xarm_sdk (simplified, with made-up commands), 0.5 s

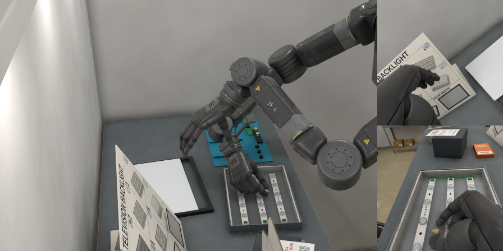R 382 -70 818, -65 15 -75, 27 96 -4, 8, tips 15 30 125, 15 64 126, 7 43 74, -10 40 66, -22 39 60. L 554 64 1053, 0 0 -100, -100 0 0, 96, tips 15 12 123, 21 -106 124, 4 -106 125, -13 -107 122, -28 -104 102. Base. Camera 685 1439 1827, -5 -89 -46, -99 9 -5
right.set_servo_cartesian([381.7, -70.4, 817.8, -176.8, -41.5, 162.0])
right.set_gripper_position(74)
right.move_thumb(14.7, 30.0, 124.9)
right.move_index(15.1, 63.6, 125.7)
right.move_middle(6.6, 43.2, 73.7)
right.move_ring(-9.8, 39.9, 65.9)
right.move_little(-21.5, 38.7, 59.9)
left.set_servo_cartesian([553.5, 64.1, 1053.1, 179.9, 0.1, -90.0])
left.set_gripper_position(850)
left.move_thumb(15.1, 12.0, 123.1)
left.move_index(21.1, -105.6, 124.2)
left.move_middle(4.0, -106.2, 125.3)
left.move_ring(-12.5, -106.9, 121.5)
left.move_little(-28.1, -104.4, 102.2)
base.move(0.0, 0.0, 0.0)

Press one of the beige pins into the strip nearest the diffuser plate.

right.set_servo_cartesian([381.9, -70.2, 813.4, -176.9, -41.4, 162.0])
right.move_thumb(15.1, 30.6, 123.8)
right.move_index(14.6, 63.7, 125.4)
right.move_middle(6.5, 42.8, 73.4)
right.move_ring(-9.9, 39.9, 65.9)
right.move_little(-21.3, 38.8, 60.0)
left.set_servo_cartesian([553.2, 64.1, 1053.2, 179.9, 0.0, -90.0])
